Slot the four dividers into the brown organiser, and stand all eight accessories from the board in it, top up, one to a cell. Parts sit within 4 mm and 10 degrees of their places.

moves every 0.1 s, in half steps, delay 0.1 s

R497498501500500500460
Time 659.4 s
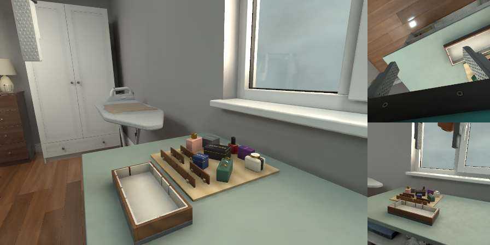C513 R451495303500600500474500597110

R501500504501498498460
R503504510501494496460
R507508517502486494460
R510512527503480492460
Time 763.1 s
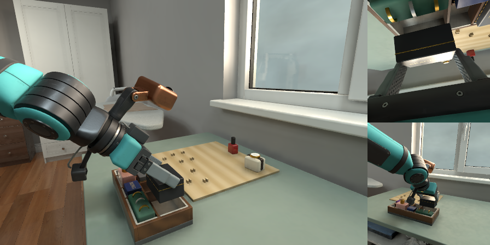C513 R487551345565567535453500588081

hold
hold
R497508501501500498500
R497518501
R497530501503500499500
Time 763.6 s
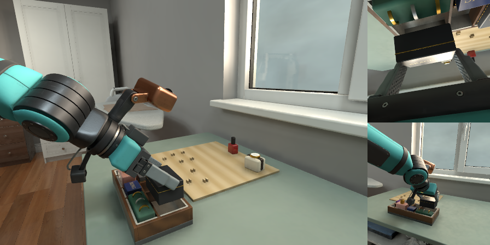C513 R487552344565567535453500588081

R497534501
R498536499
R498534499
R498528499
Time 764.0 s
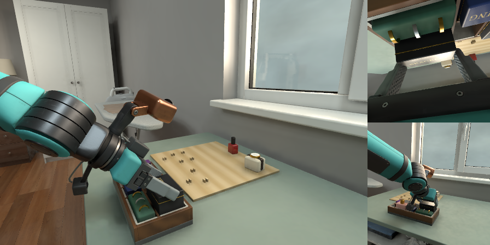C513 R487558345565567535453499588081

R497524501
R497518501
R497514501
hold
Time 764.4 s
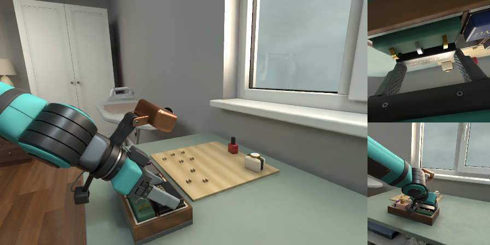C513 R487563345565567535453499588081

hold
hold
R500498500500500500510
R500498500500500500509
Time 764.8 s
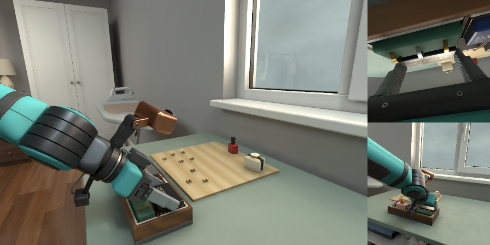C513 R487563345565567535453499588083

hold
hold
R498494499
R500478500500502500500
R503458503
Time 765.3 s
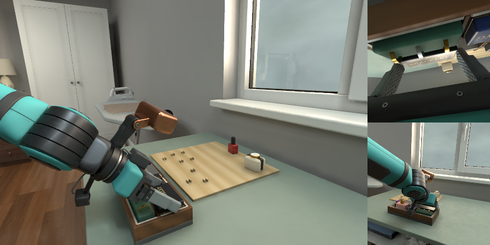C513 R487563345565567535453499588090

R520438516500510500500
R539430529500516500500
R562434545499524502500
R576444554499528502461
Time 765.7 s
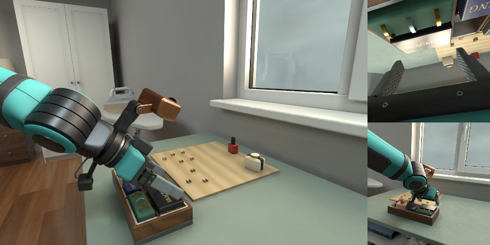C513 R490555346567567533457499590090

R587454560499532502500
R590464564500534500500
R594470565498536499500
R599478569500540500500
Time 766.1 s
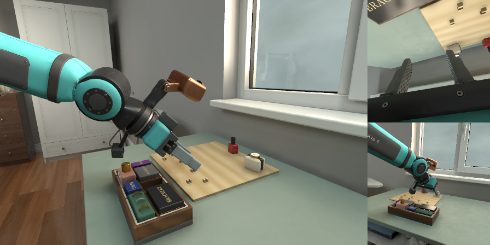C513 R503548356570569521472499596051

R606482573499542502500
R609490577499544502500
R611494577499544502500
R611502577500544500500
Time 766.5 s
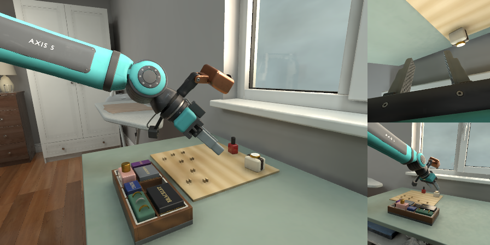C513 R520545368571570504495500600051

R609508577500544500500
R607518576500544500500
R602528572499542502500
R588538563500536500500
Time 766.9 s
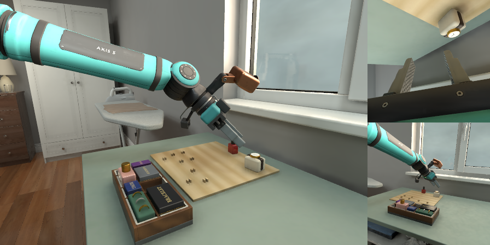C513 R538547381569571486520500598051

R569546550500528500500
R545546535500518500500
R525540519500512500500
hold
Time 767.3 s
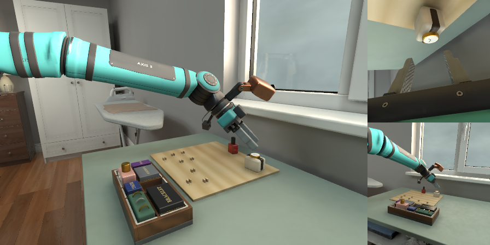C513 R551554391565571474537500593051

R504512501
hold
hold
hold
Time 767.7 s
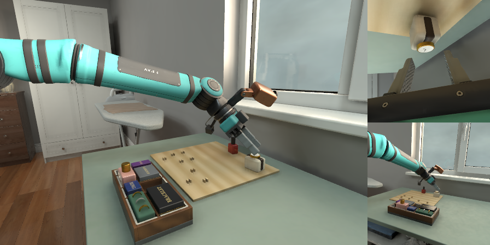C513 R552557392564572472540500592051

hold
hold
R497496497
R498496495
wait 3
